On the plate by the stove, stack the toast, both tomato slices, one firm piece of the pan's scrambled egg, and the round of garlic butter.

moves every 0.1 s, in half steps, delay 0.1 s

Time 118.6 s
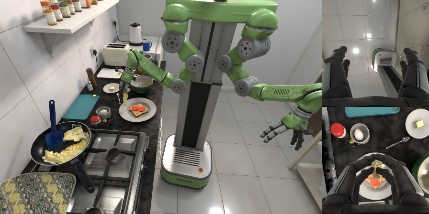C540 R443665492462592506514500599000t518496647i518507647m482506645r482491646e533642477 L643656376481597485403483515126t518574647i518426647m482426647r482574647e622627448

hold
hold
hold
R500500502
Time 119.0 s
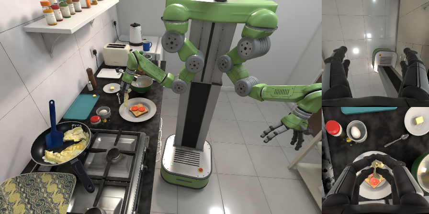C540 R443667493463593506515499599000t518496647i518507647m482506645r482491646e534643476 L643656376481597485403483515126t518574647i518426647m482426647r482574647e622627448

hold
hold
hold
hold
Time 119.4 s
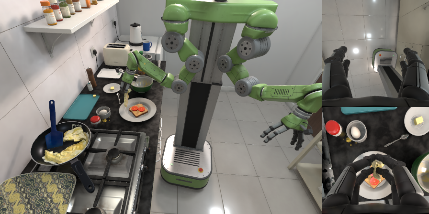C540 R443667493463593506515499599000t518496647i518507647m482506645r482491646e534643476 L643656376481597485403483515126t518574647i518426647m482426647r482574647e622627448

R511514499499500496500
R521528497498500491500
R530534495499500489500
R538536495498500491500
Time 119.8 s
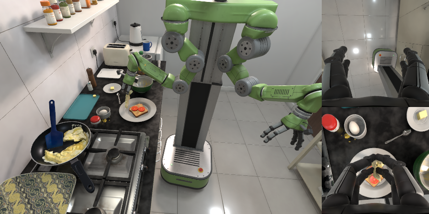C540 R446671493467594506515499599000t518496647i518507647m482506645r482491646e536643476 L643656376481597485403483515126t518574647i518426647m482426647r482574647e622627448

R545538493
R548536491
R548536490500500498500
R548540490499500496500
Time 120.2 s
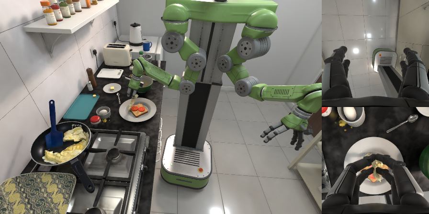C540 R456678491470595505515499599000t518496647i518507647m482506645r482491646e545642474 L643656376481597485403483515126t518574647i518426647m482426647r482574647e622627448

R546544489498500493500
R540548490498500493500
R534548490498500493500
R527546490498500493500
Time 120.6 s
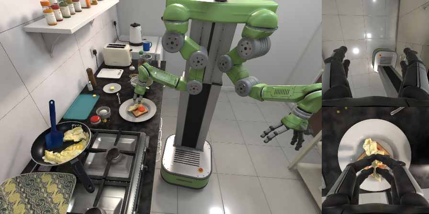C540 R466688488474596504515500599000t518496647i518507647m482506645r482491646e555641472 L643656376481597485403483515126t518574647i518426647m482426647r482574647e622627448

R518542492498500493500
R514538495
R509534496499500496500
R509528496499500496500i500481490m500486493
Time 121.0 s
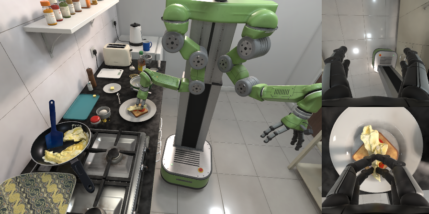C540 R470697487478597503515500599000t518496647i518507647m482506645r482491646e559641473 L643656376480597485403483515126t518574647i518426647m482426647r482574647e622627448

R505518497t500505496i500489494m500493496r500508496
Rt500492499i500504498m500506500r500496500
Rt500483500i500514499m500515501r500488501e497530497
Rt500482500i500517500m500515501r500487501e497530497
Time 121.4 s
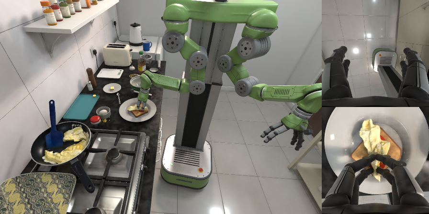C540 R471700486479598503515500599000t518493646i518507646m482510645r482489646e559641473 L643656376480597485403483515126t518574647i518426647m482426647r482574647e622627448

Rt500484501i500516501m500513501r500489501e497530497
Rt500493500i500512501m500506501r500495500e497530497
Rt500499500m500502500r500499500e497530497
Rt500502500i500505500
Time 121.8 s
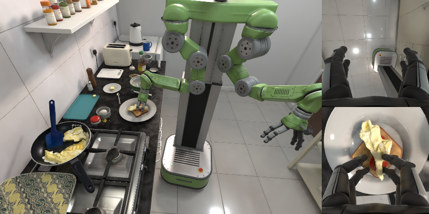C540 R471700486479598503515500599033t518475647i518524646m482523646r482477647e559641473 L643656376481597485403483515126t518574647i518426647m482426647r482574647e622627448

hold
Rt500502500i500501500
Re497530497
Ri500499501e497530497
Ri500498501e497530497
Ri500498501e497530497
R498502501i500498500
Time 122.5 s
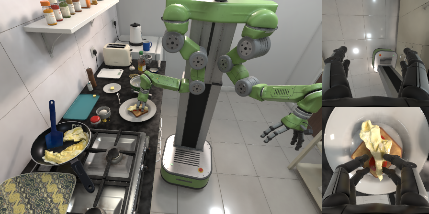C540 R471700486479598503515500599031t518478646i518525647m482522646r482478647e559641473 L643656376480597485403483515126t518574647i518426647m482426647r482574647e622627448

Ri500498500
R498502501i500498500
Ri500498500
Rm500499501
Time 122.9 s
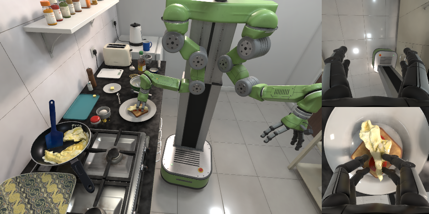C540 R470700486479598503515500599029t518478646i518523647m482522646r482478647e559641473 L643656376480597485403483515126t518574647i518426647m482426647r482574647e622627448

hold
R496492501i500499500
R489476501500500502500e496506501
R474460504500500506500t500499500m500501500
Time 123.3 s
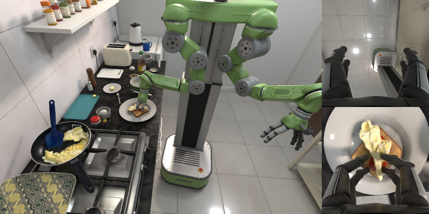C540 R470699486479598503515500599028t518478646i518522647m482522647r482478647e559641473 L643656376480597485403483515126t518574647i518426647m482426647r482574647e622627448

R453454507502498509500i500501500
R431454511501498511500r500499500
R413460517501498513500
R403466523500506516500t500499500i500502500m500501500r500498500
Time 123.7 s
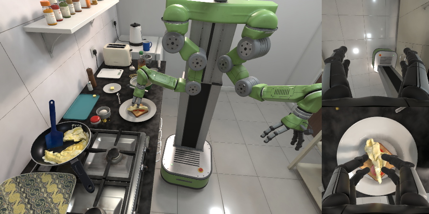C540 R461690487473596504514500599029t518477646i518522647m482522647r482478647e552644474 L643656376480597485403483515126t518574647i518426647m482426647r482574647e622627447

R401470533496520522500r500499500
R405476542491534529500t500498500i500502500m500502500r500499500
R407478549487540534500t500499500r500499500
R409482551485544535500t500499500i500501500
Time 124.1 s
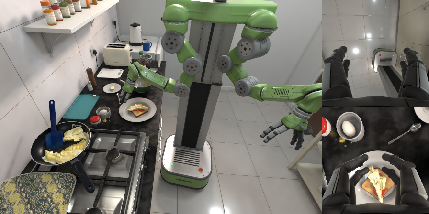C540 R440684494460591505526506596032t518476647i518524647m482523647r482476647e537649475 L643656376480597485403483515126t518574647i518426647m482426647r482574647e622627447

R409484551485546533500r500499500
R409488551488546532500t500499500i500501500m500501500r500498500
R406490552493546529500t500499500
R407494550502548517500t500498500i500502500m500502500
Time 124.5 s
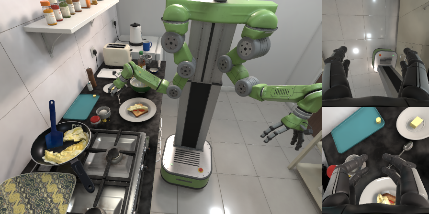C540 R419680505442581513552525582034t518475647i518525647m482525647r482475647e526653477 L643656376480597485403483515126t518574647i518426647m482426647r482574647e622627447

R405496550511552499500r500499500
R401498549518556486500i500502500r500499500
R399500547519556480500t500499500
R402502545519554480500t500499500m500501500r500499500
